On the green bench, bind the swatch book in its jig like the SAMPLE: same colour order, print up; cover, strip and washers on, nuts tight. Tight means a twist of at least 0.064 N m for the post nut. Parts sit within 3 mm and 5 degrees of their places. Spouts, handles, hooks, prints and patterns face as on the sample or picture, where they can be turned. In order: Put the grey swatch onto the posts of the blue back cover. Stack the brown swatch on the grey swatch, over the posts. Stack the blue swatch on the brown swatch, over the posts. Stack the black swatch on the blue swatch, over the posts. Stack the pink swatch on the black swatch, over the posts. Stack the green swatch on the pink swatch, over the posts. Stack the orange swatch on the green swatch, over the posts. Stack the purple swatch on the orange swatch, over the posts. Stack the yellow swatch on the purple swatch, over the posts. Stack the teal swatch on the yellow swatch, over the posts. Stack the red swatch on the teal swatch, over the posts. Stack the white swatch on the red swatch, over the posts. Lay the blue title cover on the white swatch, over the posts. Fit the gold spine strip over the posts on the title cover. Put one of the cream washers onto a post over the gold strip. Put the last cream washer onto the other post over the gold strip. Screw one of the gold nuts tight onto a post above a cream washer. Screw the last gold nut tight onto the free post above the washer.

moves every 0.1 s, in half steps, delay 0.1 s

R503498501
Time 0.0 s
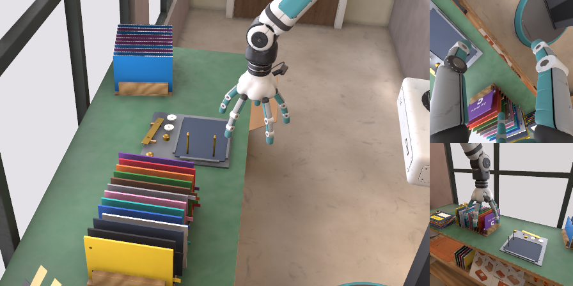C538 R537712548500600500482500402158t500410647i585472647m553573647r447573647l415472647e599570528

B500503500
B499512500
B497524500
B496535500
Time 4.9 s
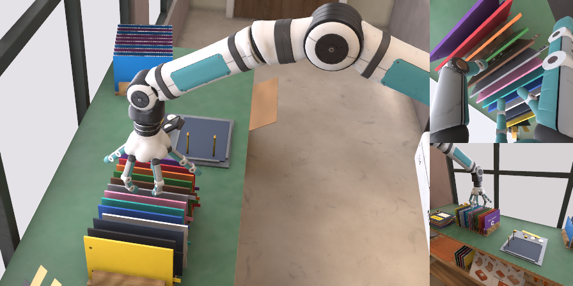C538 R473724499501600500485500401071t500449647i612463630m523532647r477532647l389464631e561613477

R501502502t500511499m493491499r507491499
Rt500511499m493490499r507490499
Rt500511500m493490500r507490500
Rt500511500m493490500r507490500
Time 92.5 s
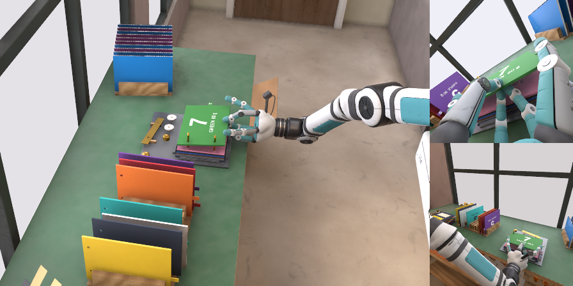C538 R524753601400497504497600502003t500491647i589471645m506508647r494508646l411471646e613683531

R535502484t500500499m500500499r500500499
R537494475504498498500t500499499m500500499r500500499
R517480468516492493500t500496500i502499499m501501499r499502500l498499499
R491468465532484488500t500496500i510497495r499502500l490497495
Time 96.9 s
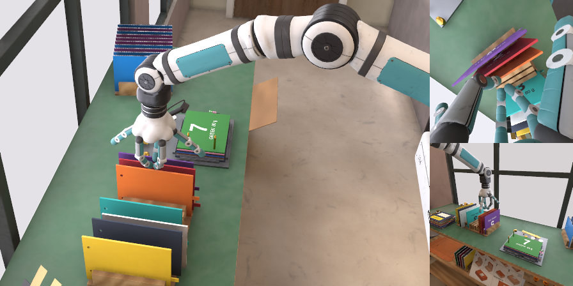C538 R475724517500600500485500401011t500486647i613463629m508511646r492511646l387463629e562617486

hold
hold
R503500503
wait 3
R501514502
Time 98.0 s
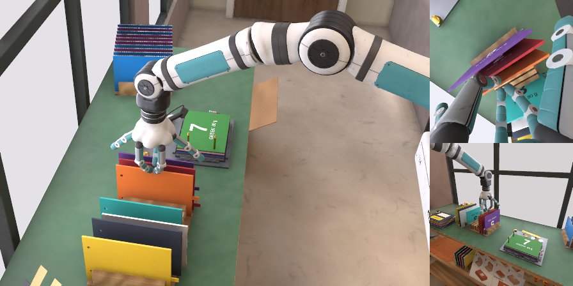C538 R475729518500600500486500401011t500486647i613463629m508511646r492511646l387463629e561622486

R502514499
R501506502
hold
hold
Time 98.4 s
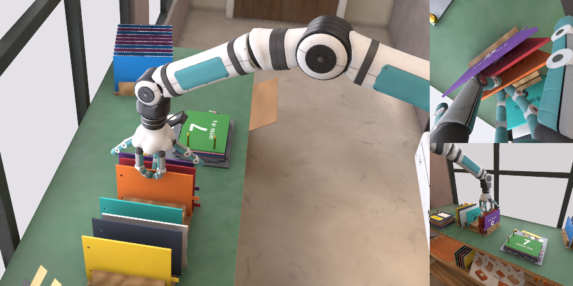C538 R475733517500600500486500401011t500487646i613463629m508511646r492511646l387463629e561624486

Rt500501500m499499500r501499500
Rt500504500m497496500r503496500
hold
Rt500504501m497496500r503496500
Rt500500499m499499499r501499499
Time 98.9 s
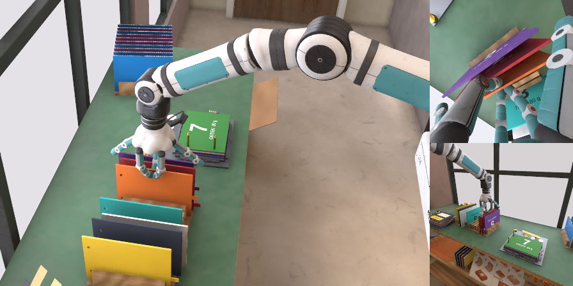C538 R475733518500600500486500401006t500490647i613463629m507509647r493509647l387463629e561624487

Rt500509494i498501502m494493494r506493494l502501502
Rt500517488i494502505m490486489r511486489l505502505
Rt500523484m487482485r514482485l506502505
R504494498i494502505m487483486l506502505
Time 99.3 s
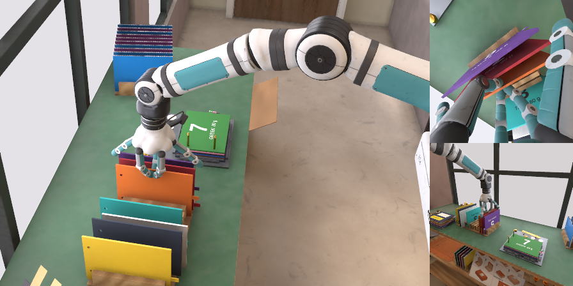C538 R475733518500600500486500401002t500491646i609465632m506507646r494507646l390464632e561624487

R504484498i494502505r513484486l506502505
R503472501t500521485i494502505l506502505
R503454501i494502504l506502504
R506436499i494502504l506502504
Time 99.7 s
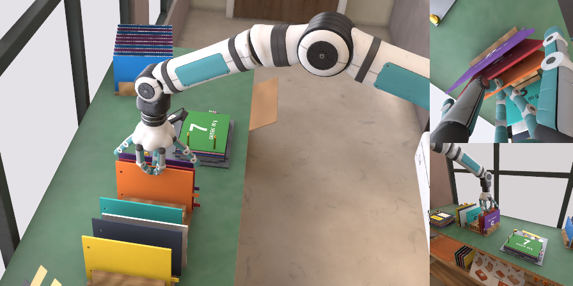C538 R475729518500600500486500401002t500492645i602467638m506507646r494507646l397467638e561622486

R514414498i493502504l505502503
R525400497i493502504l506502504
R540394495
R550396495i495502503l504501502
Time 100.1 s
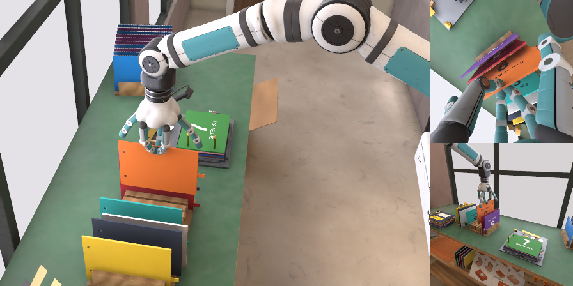C538 R478711517499600500486500401002t500492645i594469643m506507646r494507646l404469642e566609485

R556402497503498501500
R557412505506492504500
R550430519513484509500i498500501l502501501
R542452536520478515500
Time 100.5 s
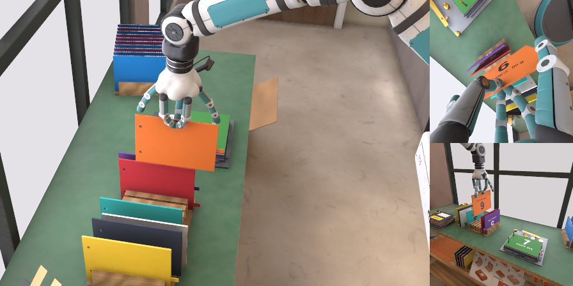C538 R490691517496600504490504401002t500492645i591471645m506507646r494507646l407470644e578588482

R534476546523476518500
R528496553523476518500
R526512558523476518500
R524520559523476518500
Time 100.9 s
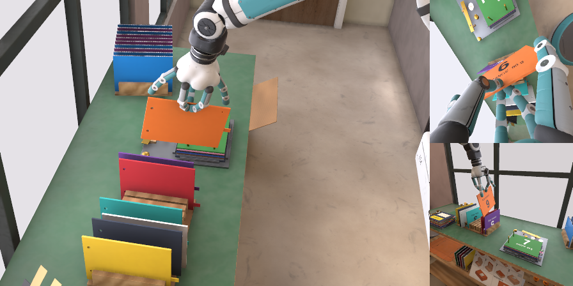C538 R496687528481596519506520402002t500492645i590470645m506507646r494507646l409471644e589577480

R523524562523476518500
R523528562524476520500
R524534564524476520500
R522536563524476520500
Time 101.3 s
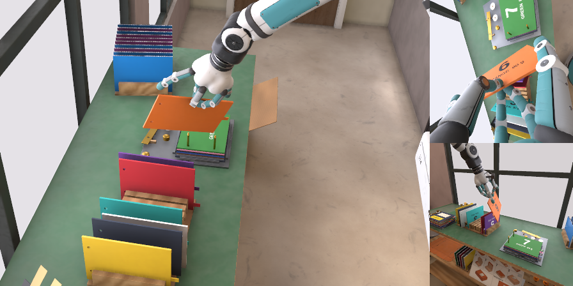C538 R500693542463588530520539410002t500492645i590470645m506507646r494507646l409471645e593575484

R522538563524476520500
R522538563523476518500m487484486l502500500
R523538562523476518500
R524538564524476520500
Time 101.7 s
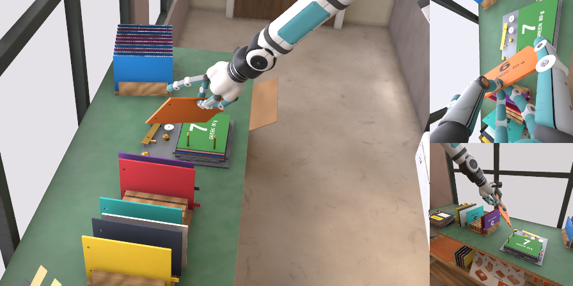C538 R504702555446576536529557423002t500492645i590470645m506507646r494507646l410471645e593578491

R524540564523476522500
R524540559522476521500
R525540555522478521500
R524538553525478522500
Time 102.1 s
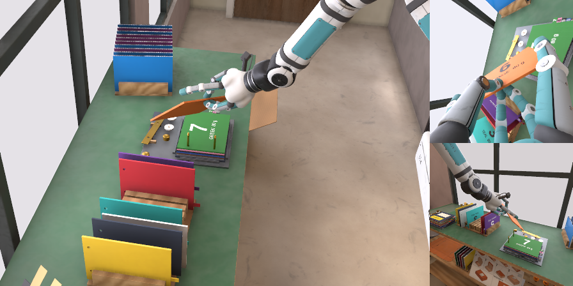C538 R509712570427559536532575442002t500492645i590470645m506507646r494507646l411471645e593590508

R526540552525478522500
R526540552523480522500
R527540549523480522500
R525538546524480520500
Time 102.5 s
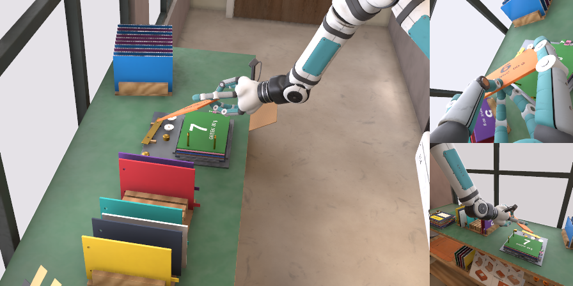C538 R513720580415542533528587459002t500492645i590470645m506507646r494507646l411471645e595601519

R526538543524480520500
R525538541525480522500
R526540539525480522500
R526540534525480522500
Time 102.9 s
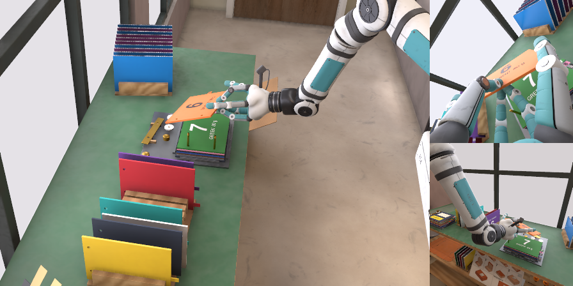C538 R518728590406524525519596480002t500492646i590470645m506507646r494507646l411471645e599621531

R524538529523482522500
R522534525522484519500
R517528519518488516500
R512522512515490513500
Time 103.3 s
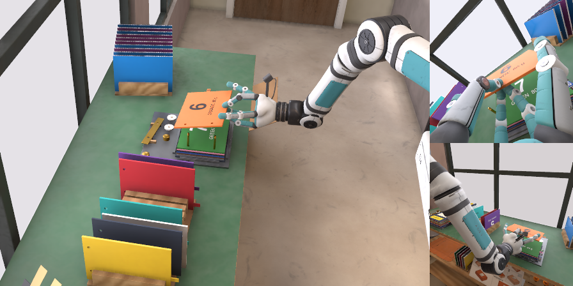C538 R522736597401506514506600498002t500492646i590470645m506507646r494507646l411471645e606643538

R509516505511492510500
R507508501508496507500
hold
hold
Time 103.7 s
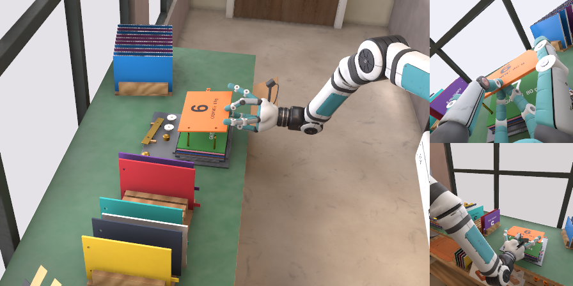C538 R524740598400499509500600506002t500492646i590470645m506507646r494507646l411471645e609656538

R502496499
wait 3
R501496497
hold
R499496498
hold
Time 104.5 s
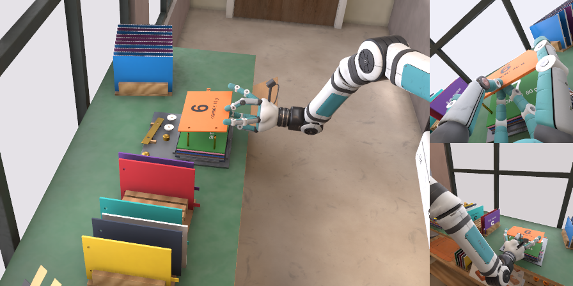C538 R524739598400499510500600505002t500492646i590470645m506507646r494507646l411471645e609656538

R501496497
hold
R501502497500498504500
R499514498499498512500
R501522497499498513500
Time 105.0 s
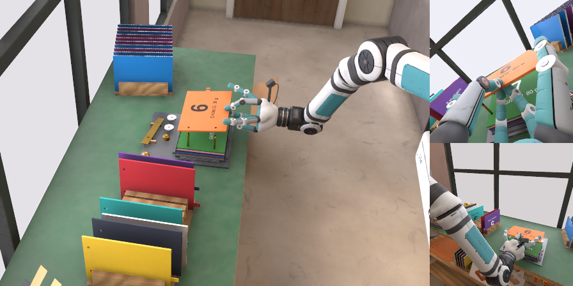C538 R524740598400498509499600505002t500492646i590470645m506507646r494507646l411471645e609657538

R503522497
R504518498499500503500t500521484r512484486
R501514497
R501510497
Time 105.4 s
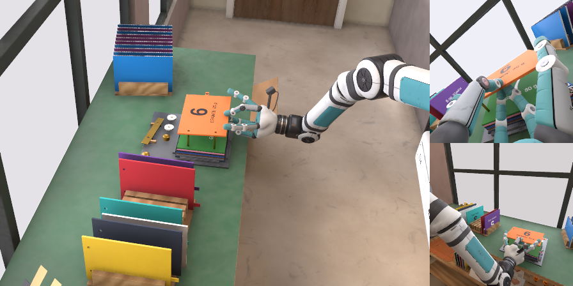C538 R524745598401493508493600504002t500492646i590470645m506507646r494507646l411471645e610668536

R501508497
R502510499
R501512497
R501516497502500499500
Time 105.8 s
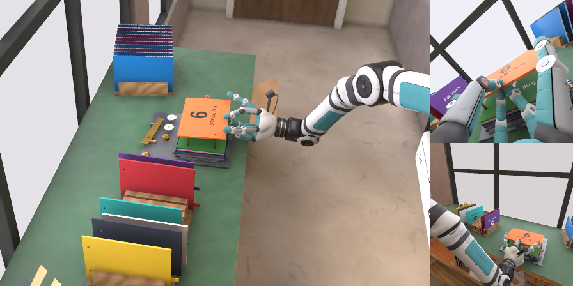C538 R523747598401493508493600504001t500492645i590470645m506507646r494507646l411471645e610672535

R501518497504500500500
R503518497
R503512497
R501504497
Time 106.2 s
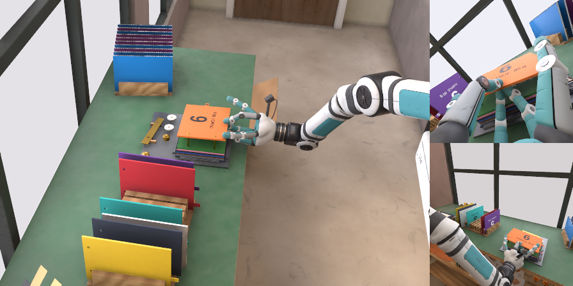C538 R524752598401493508493600506002t500492645i590470645m504508646r493506646l411471645e611678533

hold
Rm490482486r514486487l500501501
hold
hold
R501494497
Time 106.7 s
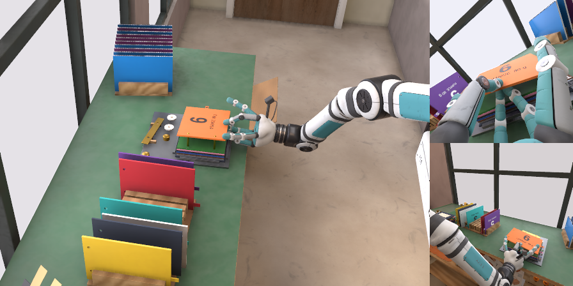C538 R523753598401493508493600506002t500492645i590470645m504508646r493506646l411470645e611679532

R501490497
R502482499
R502474499
R501476497
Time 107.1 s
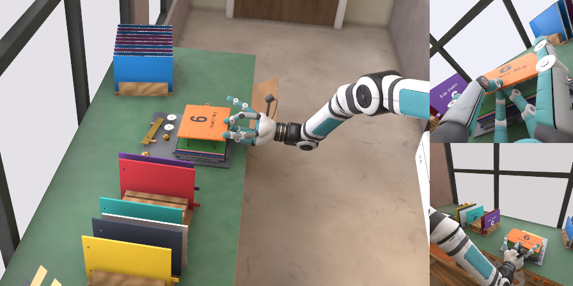C538 R524750598401493508493600506002t500492645i590470645m505508646r493506646l411471645e611677533

R501484497
hold
R501494497
hold
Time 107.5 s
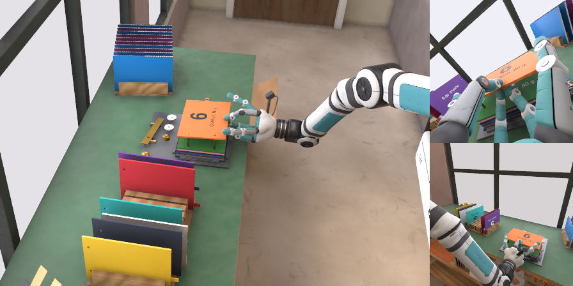C538 R523748598401493508493600506001t500492645i590470645m505507646r494506646l411471645e610673535

hold
R500496500504500500500
R501494502507498501500
R501498502t500522484m490482486r514486487
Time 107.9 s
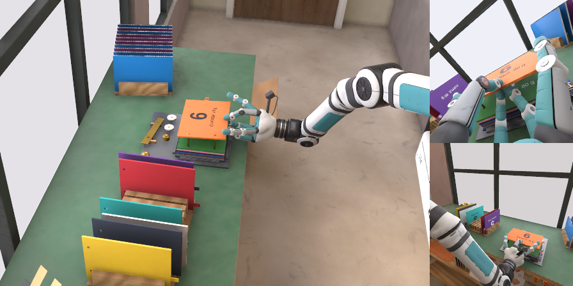C538 R523748598401493508493599508001t500492645i590470645m505507646r494506646l411471645e610672535

R502502499
R501508497
R501510497503500501500
R501514497
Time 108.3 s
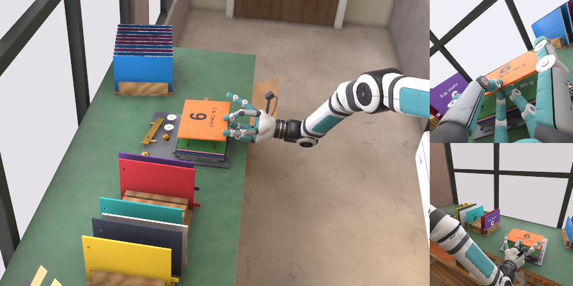C538 R523749598401492507493599509001t500492645i590470645m505507646r494506646l411471645e611676534

R503514497
R503510497502502499500
R502504499
hold
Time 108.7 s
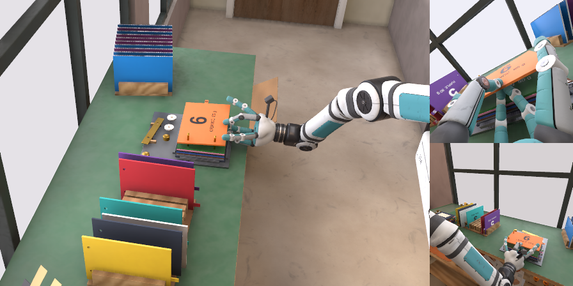C538 R523752598401493507493599510001t500492645i590470645m506507646r494506646l411471645e611680532

R501500497
R501500497501500502500
hold
hold
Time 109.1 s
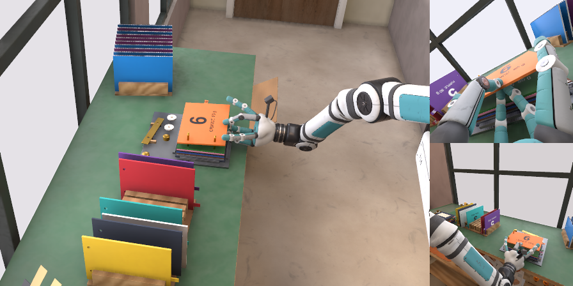C538 R523753598401492507493599511001t500491646i590470645m506507646r494506646l411471645e611681532

R504500498t500517488m492486490r510490491
R505500498t500506496m497495497r504496497
R514504496t500499500m500501500r500501500
R524506494500500500500r500501500
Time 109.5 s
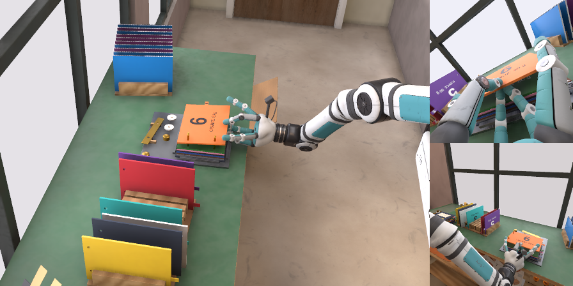C538 R524753598401492507493599511003t500490646i590470645m506507646r493506646l411471645e612681531

R535502486500502496500m501500500r500501500
R538494477499504492500t500500499m501500499r500501499
R517478470492508488500t500498500i507498496m501501500r499503500l493498496
R495468465485510485500t500497500i513496492m501502500l487496492
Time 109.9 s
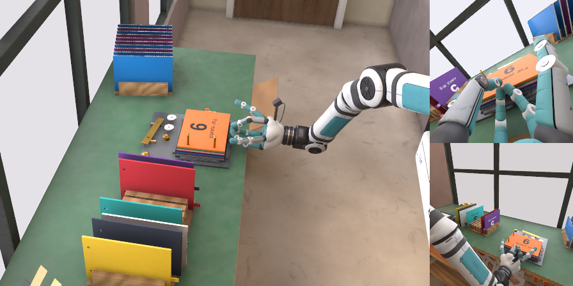C538 R530753595401497510498600509006t500490646i590470645m507509646r492507646l411471645e613673536

R484460465479512483500t500497501i513496492r500503501l482494488
R476456460473516479500i513496491m500502500l485495490
R466450458468520473500i511497491m500501500l489496492
R455448452463524471500i509497493l494498495
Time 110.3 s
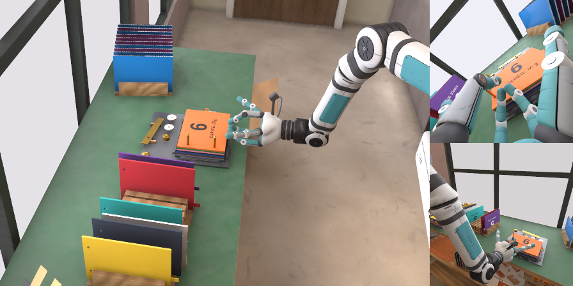C538 R526745588403514521512599491011t500486646i605466636m508511646r492511647l392465633e606648538

R445446446459530468500l497499497
R438448440458532464500
R434452435457534462500i501500499l498500498
R431458434458536464500l497499497
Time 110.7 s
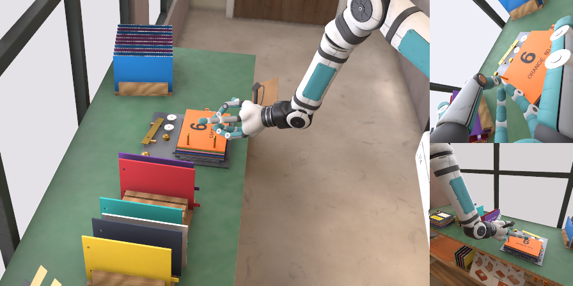C538 R514736577417545532529585457011t500486647i612463630m508511646r492511647l390464631e593618526

R430460433459538463500
R431462430460540465500
R430462428461540467500
R431466426461540467500
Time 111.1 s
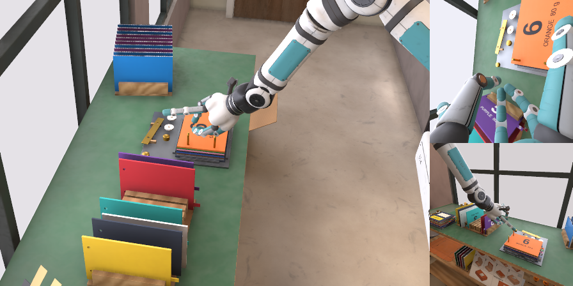C538 R499728562442574535530559425011t500486647i613464629m508511646r492511647l389464631e583600506

R433470425463540466500
R438474425463540466500
R442478425462540469500
R449484431465538470500
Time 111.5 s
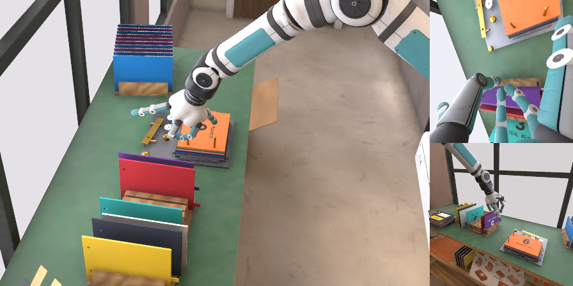C538 R485723545471593524514529405011t500486647i613464629m508511646r492511647l388464630e575600494

R459492442468532473500
R469502455474528477500
R479510468479522483500
R488514479484518488500
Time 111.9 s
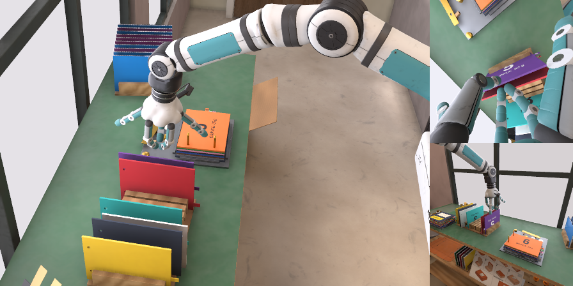C538 R476722533494600507494507400011t500486647i613464629m508511646r492511647l388464630e566614491

R496512486490512492500
R500508491493506494500
hold
hold
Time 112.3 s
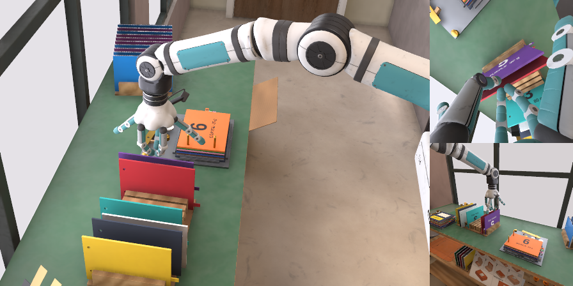C538 R475725530500600500486500401011t500486647i613464629m508511646r492511647l388464630e563625492

hold
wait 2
R501498502
hold
hold
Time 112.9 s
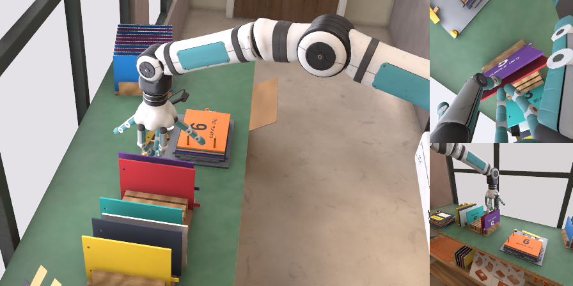C538 R475725530500600500486500401011t500486647i613464629m508511646r492511647l388464630e563626492

hold
R504512500500502500500
R504526498
R502530499
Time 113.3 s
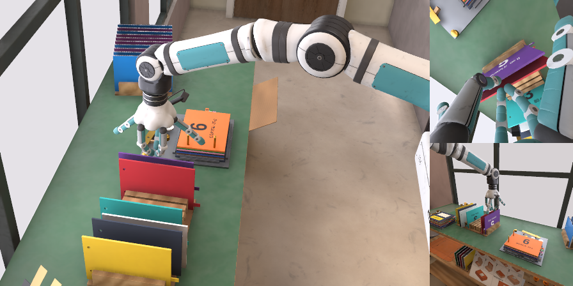C538 R475726530500600500486500401011t500486647i613464629m508511646r492511647l388464630e563627492

R502526499
R503518501
R504514500
hold
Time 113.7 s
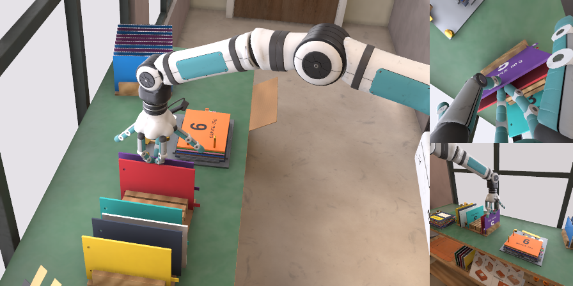C538 R475732530500600500485500401011t500486647i613464629m508511646r492511647l388464630e562631492

R504502498m501501501r499501500
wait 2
Rt500503500m499498500r502498500l499500499
Rt500505500m497497500r502497500
Rt500505500m497497500r503497500
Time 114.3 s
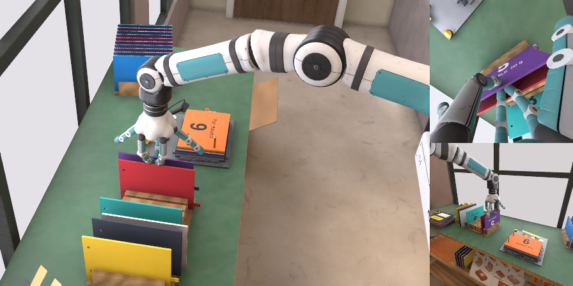C538 R475733530500600500485500401010t500487647i613464629m508510646r492510646l389464631e562632493

Rt500505500m497496500r503497500
Rt500504498m497497498r503497498
Rt500513491i496501504m492490492r508491492l501500500
Rt500521484i494502505m488484486r512484486l503501503
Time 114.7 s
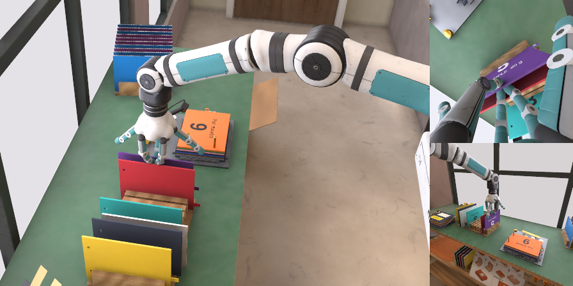C538 R475733530500600500485500401005t500491648i613464629m507508648r493508647l390464632e562632492

Rt500523483i494502505m487483485r513483485l505502504
R502492499i494502505l505502504
R502480499i494502505l505502504
R502462499i494502505l506502504
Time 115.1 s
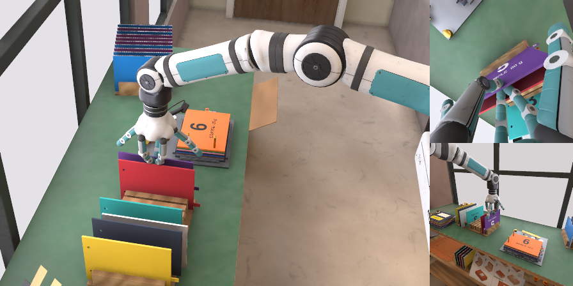C538 R475733530500600500485500401002t500492646i606466635m506507646r494507646l395466636e562632492

R504446500i494502504
R511428500i494502504
R519410498l504501503
R529400496i495501503l505501503
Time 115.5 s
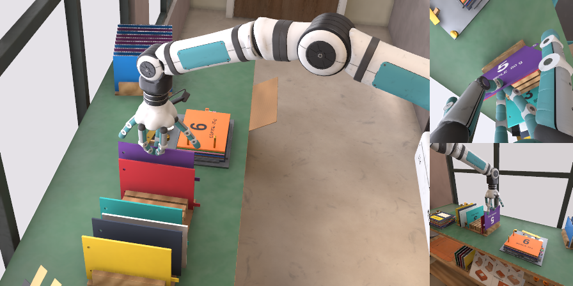C538 R476722530500600500485500401002t500492646i599468640m506507646r494507646l401468640e563623492

R541398493l503501502
R550402495502498499500l499500499
R557410496503498501500i498501501l500500499
R554432504507492506500
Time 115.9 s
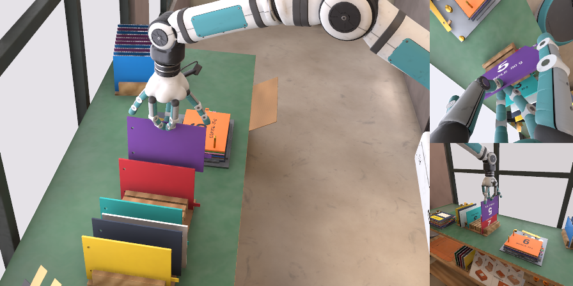C538 R483701529499600501486501401002t500492646i595469643m506507646r494507646l405469643e571602489

R546462519516484512500l503501502
R538490531523478516500i498501501l505502503
R531506539523476518500
R529514544523476518500l502500501
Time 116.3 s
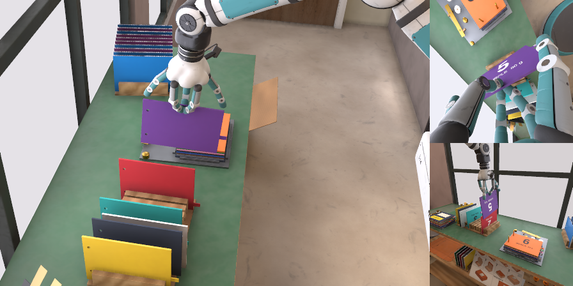C538 R493692533490599511496511401002t500492646i593470644m506507646r494507646l407470644e582586486

R526520548523476518500
R524524548523476518500
R526528552523478518500
R524530553524478520500
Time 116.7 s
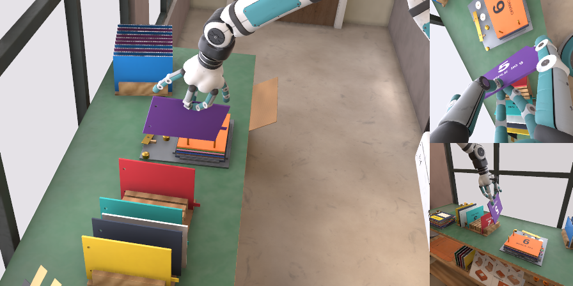C538 R498697543474593524511528405002t500492646i592470644m506507646r494507646l409470645e588581487

R524530553524476520500
R523530551526476519500
R522532554524476520500
R521534552523476518500
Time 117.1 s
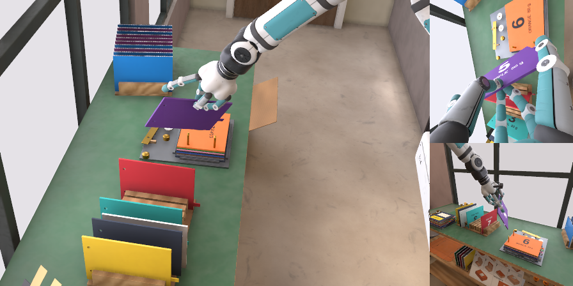C538 R502704555456583535522547415002t500492646i592470644m506507646r494507646l409470645e590581492

R523532556523476518500
R525532555524476520500
R526532552523478522500
R525532550522478521500
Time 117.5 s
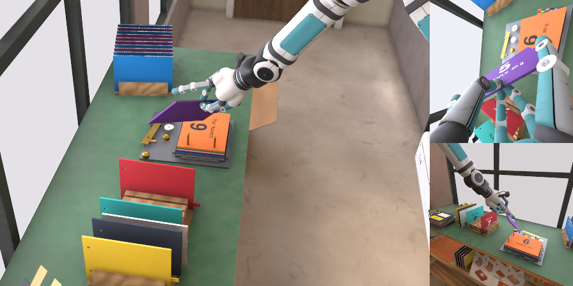C538 R506712568437567538530567431001t500492646i592470644m506507646r494507646l409470645e591589505

R524532548524478520500i499500500m487485487r513483486
R525532546525478522500
R527534545525478522500
R526534543524478520500i498500501
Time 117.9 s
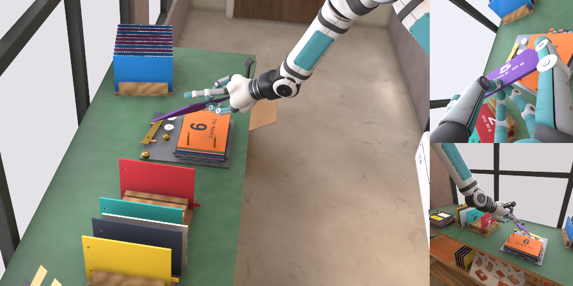C538 R510718578423552537529580447001t500492646i591471645m506507646r494507646l409470645e593598515

R525532541524478520500
R526532539525478522500
R528534538525478522500
R527534536525480522500
